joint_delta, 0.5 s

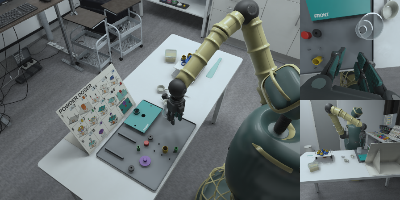R joints 143 19 56 124 -49 -60 100, 510 41 115, 0 -1 -100, -38 -92 1, 35. Torso joints 386. Base. Camera 160 798 1185, 37 -55 -75, -84 -55 -1

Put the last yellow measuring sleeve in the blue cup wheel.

R462371542450508551547500 B500500500
